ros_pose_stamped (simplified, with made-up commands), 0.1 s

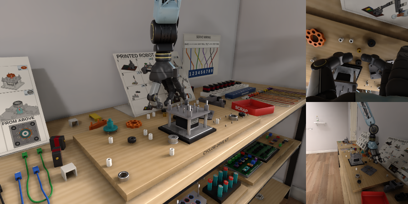R 640 303 65, -1 0 -100, 30 -95 0, 21, tips 0 -23 158, 30 122 159, 0 21 160, -30 122 159. Camera 73 726 293, 80 -53 -29, -55 -83 -1
pose: {position: {x: 0.6396, y: 0.3027, z: 0.0653}, orientation: {x: 0.989, y: 0.151, z: -0.003, w: 0.002}}
gripper: {position: 0.0209}
thumb: {thumb_x: 0.0000, thumb_y: -0.0233, thumb_z: 0.1578}
index: {index_x: 0.0303, index_y: 0.1224, index_z: 0.1591}
middle: {middle_x: 0.0000, middle_y: 0.0209, middle_z: 0.1602}
ring: {ring_x: -0.0303, ring_y: 0.1224, ring_z: 0.1591}

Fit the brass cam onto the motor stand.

pose: {position: {x: 0.6405, y: 0.2993, z: 0.0531}, orientation: {x: 0.989, y: 0.151, z: -0.003, w: 0.002}}
gripper: {position: 0.0206}
thumb: {thumb_x: 0.0000, thumb_y: -0.0232, thumb_z: 0.1576}
index: {index_x: 0.0303, index_y: 0.1256, index_z: 0.1559}
middle: {middle_x: 0.0000, middle_y: 0.0207, middle_z: 0.1603}
ring: {ring_x: -0.0303, ring_y: 0.1256, ring_z: 0.1559}
